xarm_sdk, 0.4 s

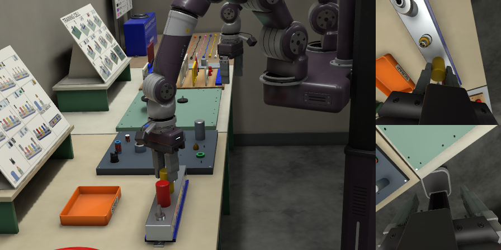R 351 -80 155, 0 0 -100, 0 -100 0, 94. L 232 545 78, 0 0 -100, -98 19 0, 31. Base. Camera -443 1526 648, 49 -80 -35, -86 -50 -6
right.set_servo_cartesian([351.2, -80.0, 155.3, 179.9, 0.1, 0.0])
right.set_gripper_position(850)
left.set_servo_cartesian([231.9, 545.0, 78.1, 179.8, 0.0, -100.7])
left.set_gripper_position(282)
base.move(0.0, 0.0, 0.0)

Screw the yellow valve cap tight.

right.set_servo_cartesian([351.3, -80.2, 155.2, 179.9, 0.2, 0.0])
left.set_servo_cartesian([232.3, 545.0, 79.1, 179.8, -0.1, -100.8])
left.set_gripper_position(417)
base.move(0.2, 0.0, 0.0)
